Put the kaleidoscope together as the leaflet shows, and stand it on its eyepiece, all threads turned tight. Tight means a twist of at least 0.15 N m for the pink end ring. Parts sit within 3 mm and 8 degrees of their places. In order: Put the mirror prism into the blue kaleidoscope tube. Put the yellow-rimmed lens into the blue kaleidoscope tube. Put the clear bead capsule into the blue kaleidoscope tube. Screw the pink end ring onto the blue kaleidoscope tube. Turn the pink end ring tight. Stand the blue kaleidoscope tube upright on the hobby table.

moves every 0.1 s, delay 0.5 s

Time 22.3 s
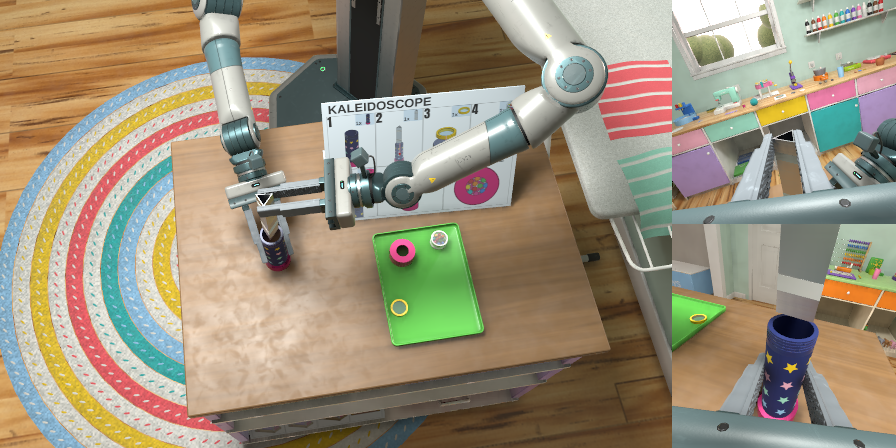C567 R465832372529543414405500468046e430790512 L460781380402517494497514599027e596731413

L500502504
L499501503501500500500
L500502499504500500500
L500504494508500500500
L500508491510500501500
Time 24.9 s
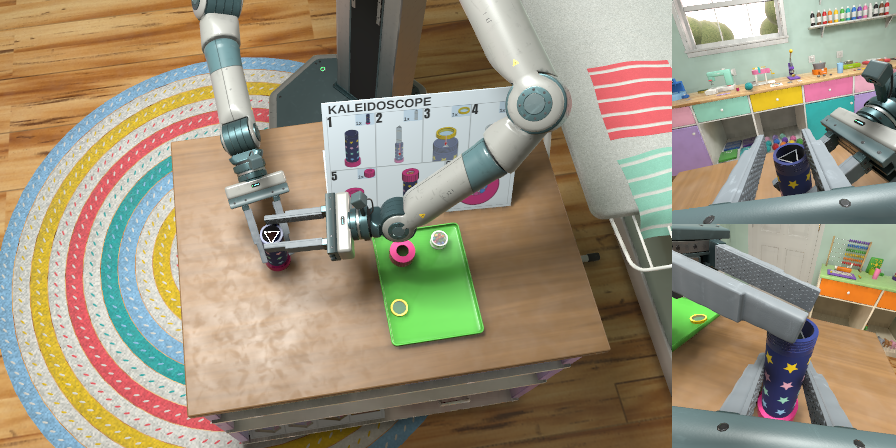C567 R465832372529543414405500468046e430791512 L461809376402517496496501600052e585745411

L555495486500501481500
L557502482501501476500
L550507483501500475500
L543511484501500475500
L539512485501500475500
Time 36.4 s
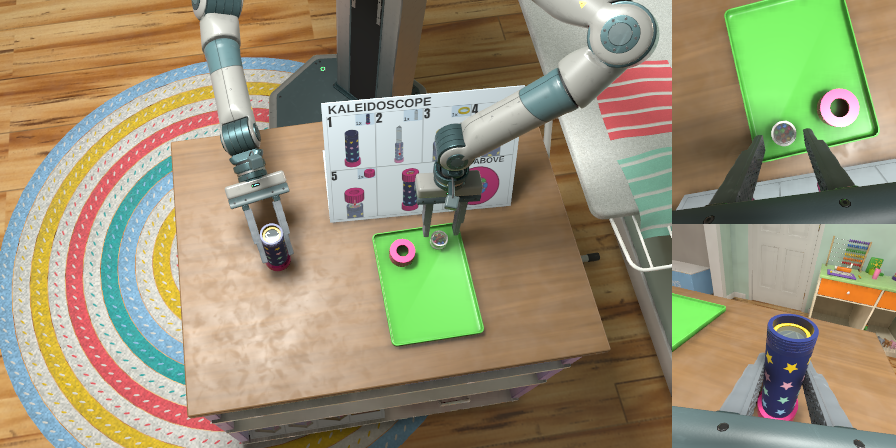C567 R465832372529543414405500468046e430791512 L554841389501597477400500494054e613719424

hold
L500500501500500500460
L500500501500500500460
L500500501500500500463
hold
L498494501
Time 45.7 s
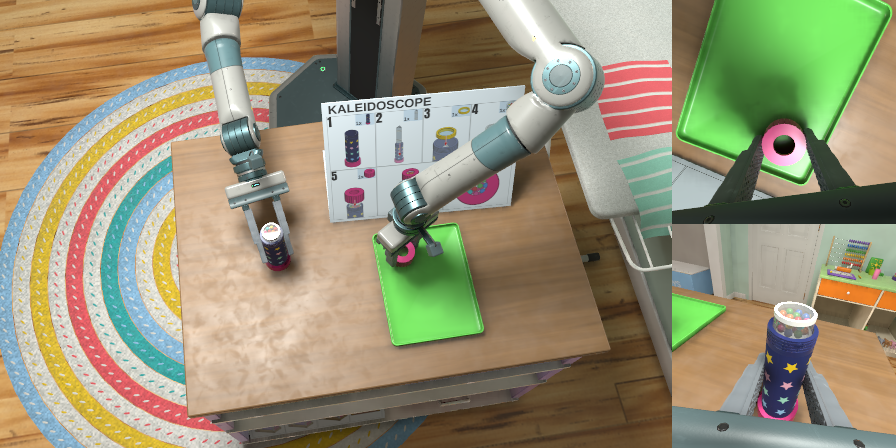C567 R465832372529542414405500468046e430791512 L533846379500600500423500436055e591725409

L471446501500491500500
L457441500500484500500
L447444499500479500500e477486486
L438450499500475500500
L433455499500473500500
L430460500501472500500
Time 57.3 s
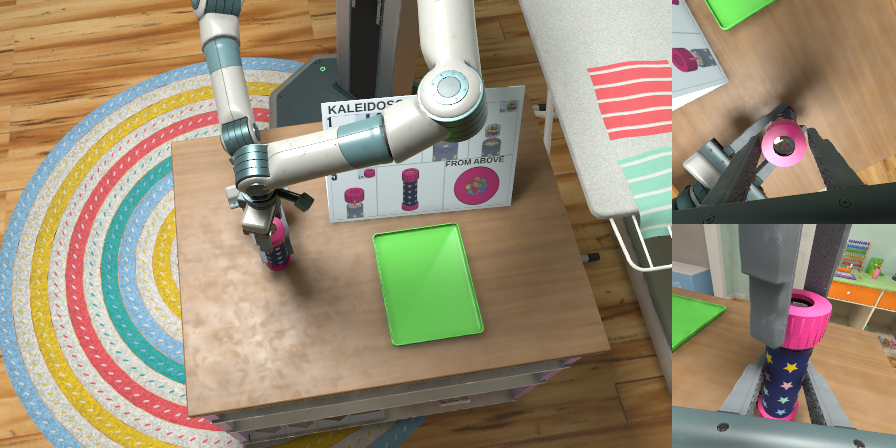C567 R465832372529542414405501468046e430790512 L463812378500600500475500403064e543720395

L500500502500573500500e499498500
Re500503500 L500500502500572500500
L500501501500572500500e496496499
L500500502500572499500
L500500502500573499500
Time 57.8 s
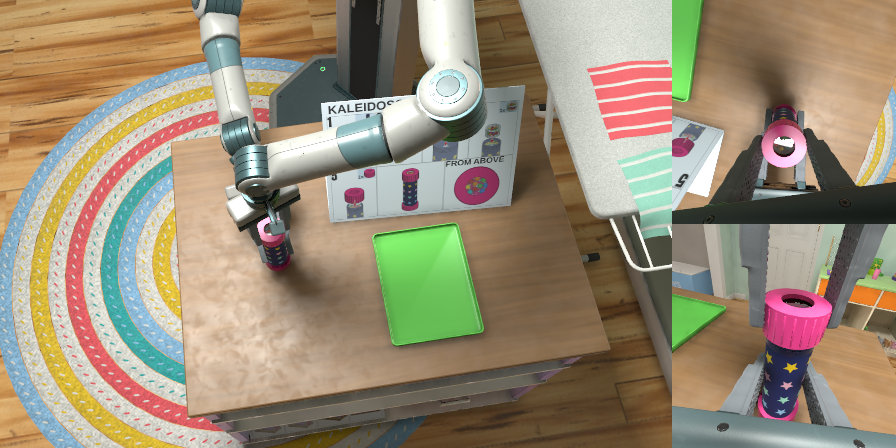C567 R465832372529542414405500468046e430790512 L463812378500600500406500467054e543719395

L500501502500572500500
L501501501500572500500
L501501501500572500500
L501501501500573500500e499497500
L501501501500573499500
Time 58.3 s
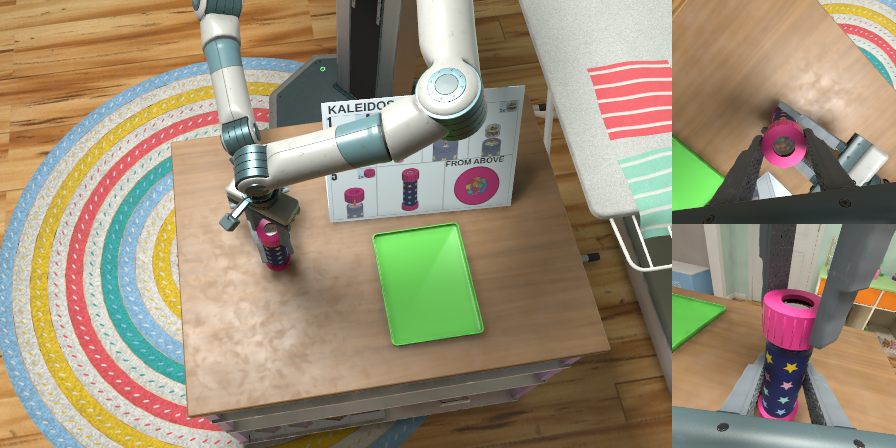C567 R465832372529542414405500468046e430792513 L463812378500600500431500573054e542718395

L501501501500572499500
L500501501500572499500
L501501501500572499500
L501500501500573500500
L501500501500573500500e499497500
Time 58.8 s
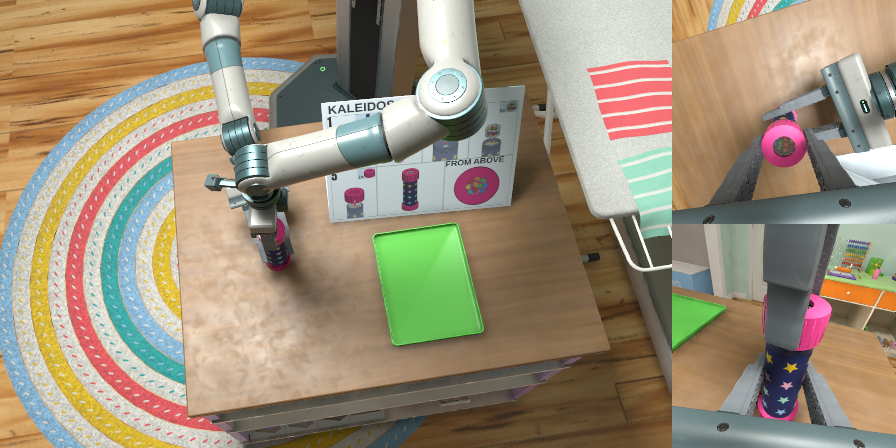C567 R465832372529543414405500468046e430791512 L463812378499600500518500598054e542718395

L501500501500572499500
L500501501499572499500
L500501501499572499500
L500500501500573499500
L500500501500573499500
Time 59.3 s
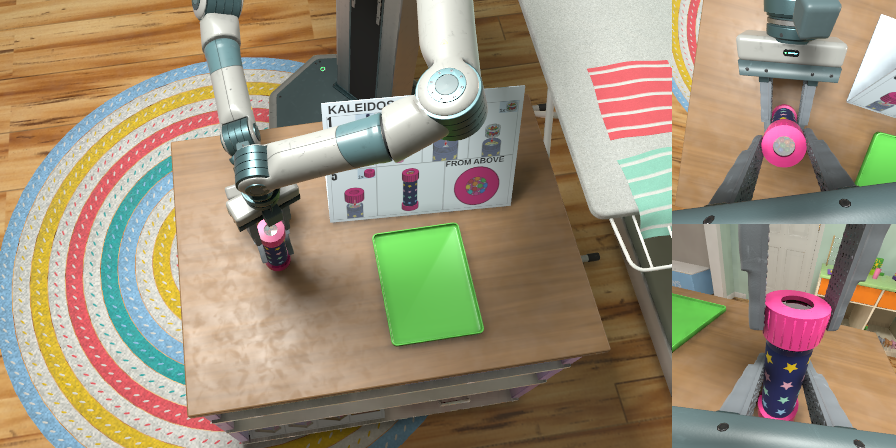C567 R465832372529543414405500468046e430790512 L463812378499600500594501533054e543718395

L500500501500572500500e496497499
Re499503500 L500500501500555500500
L500500501500533500500
hold
hold
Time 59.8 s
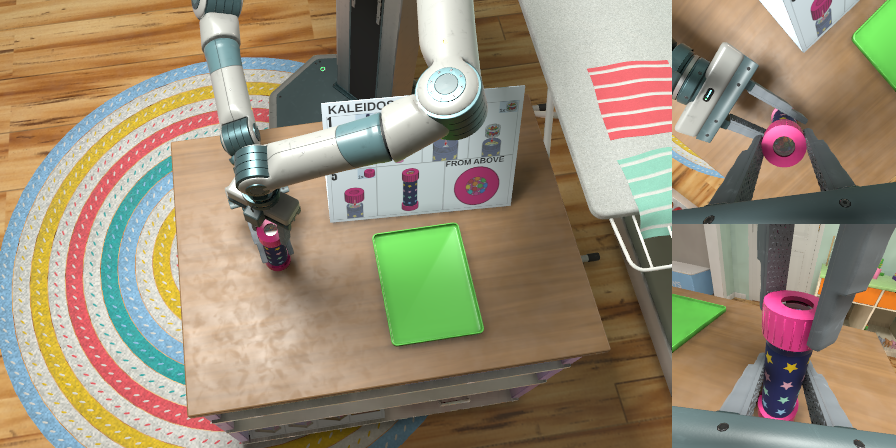C567 R465832372529543414405501468046e430790512 L463812378500600500576500435054e542718395

hold
hold
L500500501500477500510
L500500501500453500500
L500500501500435500500
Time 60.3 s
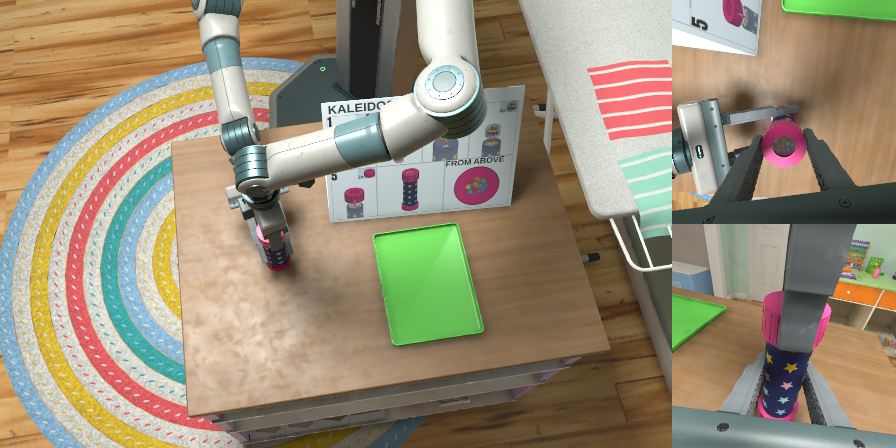C567 R465832372529542414405501468046e430791512 L463812378500600500536500407054e542717395

L500501501500429500500
L500500502500428500500
L500500502500428500500
L500500501500428500500
L500500501500428500500e499499500
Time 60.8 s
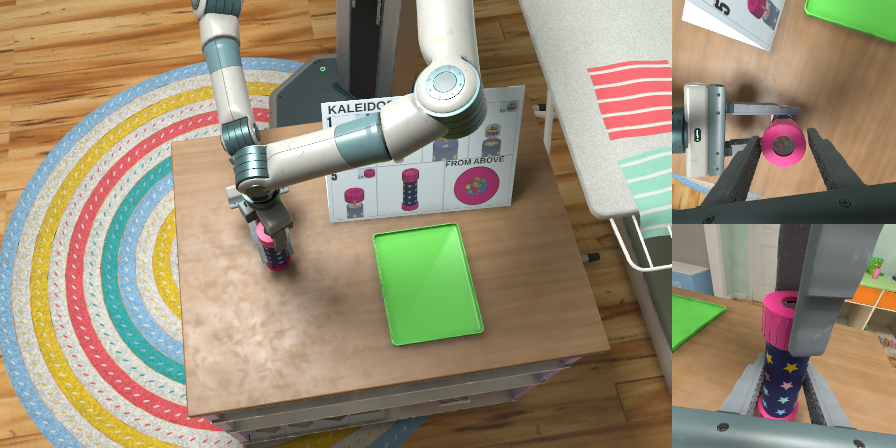C567 R465832372529542414405500468046e430791512 L463812378500600500570500428064e542717395

L500500501500427500500
L499500502500427500500
L500501502500427500500
L500501501500428500500e499501500
L500500501500428500500
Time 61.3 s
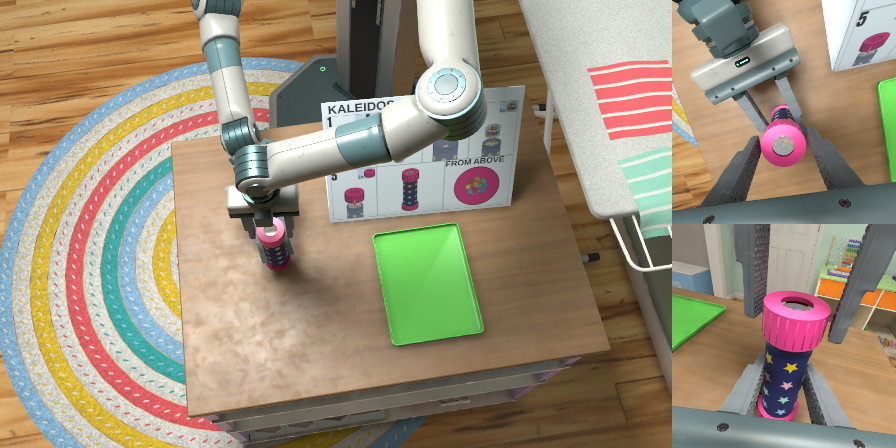C567 R465832372529542414405501468046e430791512 L464812378500600500597500524064e542719395

L500500501500428500500
L500500501500428500500e500499500
L500500501499428500500
L500500501499427500500
L499500502500427500500
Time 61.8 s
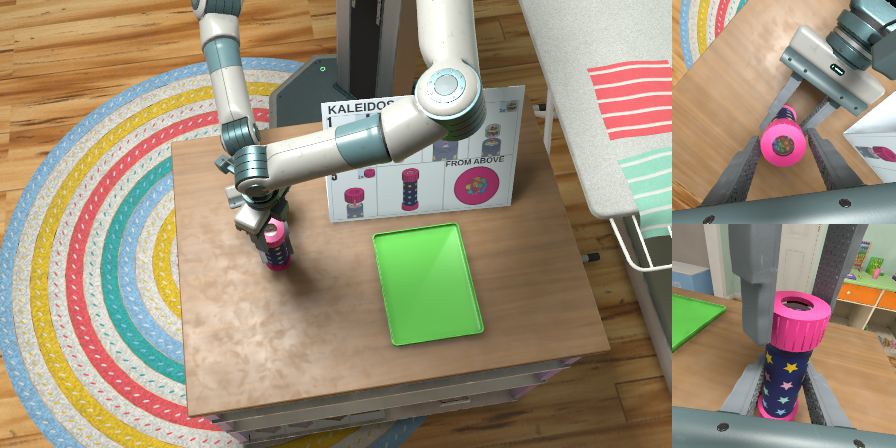C567 R465832372529542414405501468046e430790512 L464812378500600500528500596064e542719395

L500500501500427500500
L500500501500428500500e499501500
L500500501500428500500
L500500501499428500500
L500500501499428500500e500499500
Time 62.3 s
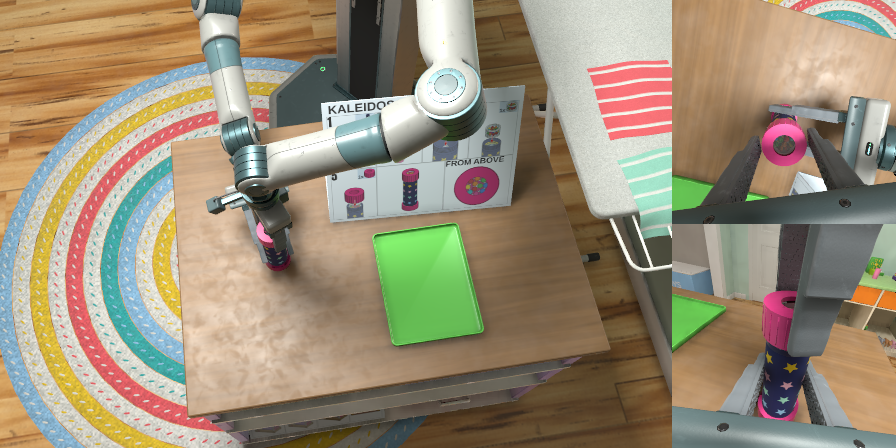C567 R465832372529542414405500468046e430791512 L463812378500600500430500572064e542719395

L500501501500428500500
L499500501500427500500
L500500501500427500500
L500500501500428500500e499500500
L500500502500444500500
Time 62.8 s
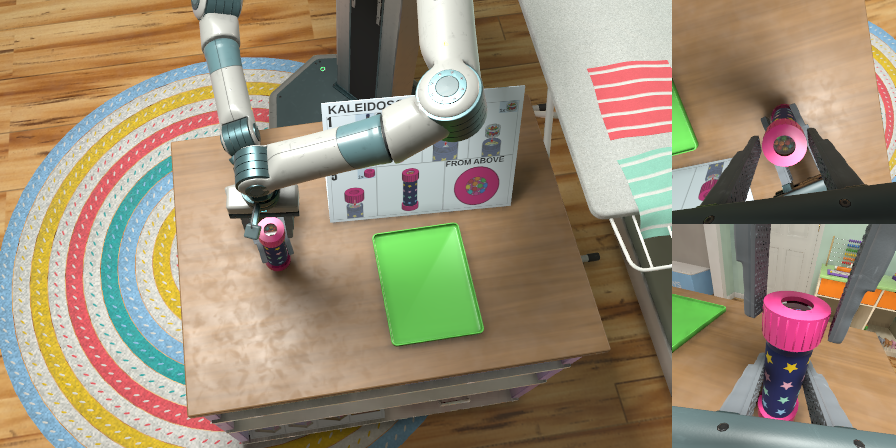C567 R465832372529542414405500468046e430791512 L464812378500600500403500476064e543720395

L500500502500467500500
hold
hold
hold
hold
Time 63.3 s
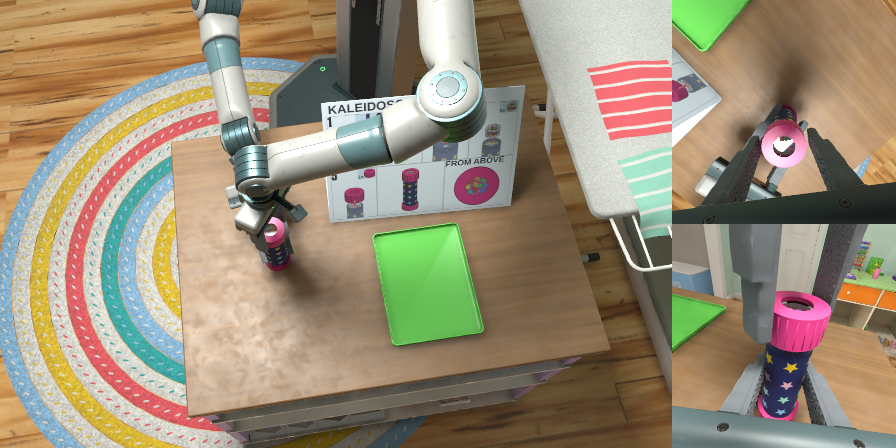C567 R465832372529542414405500468046e430790512 L464812378500600500469500405064e543720395

L500500501500523500460
L500501501500547500460
L500501501500565500460
L500501501500571500490e499498500
L500501501500572500490
L500501502500573500490
